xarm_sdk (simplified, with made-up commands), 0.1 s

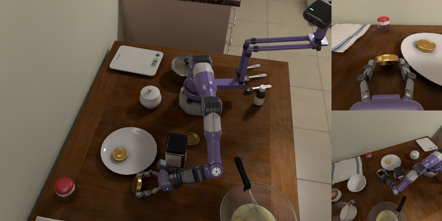R 396 -224 27, 0 -94 -34, -100 0 0, 57. Camera 927 -146 1037, -65 1 -76, 2 100 0
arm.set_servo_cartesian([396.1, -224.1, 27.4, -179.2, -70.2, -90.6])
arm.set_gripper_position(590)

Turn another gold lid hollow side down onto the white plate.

arm.set_servo_cartesian([396.2, -220.1, 25.4, -180.4, -66.1, -89.5])
arm.set_gripper_position(555)
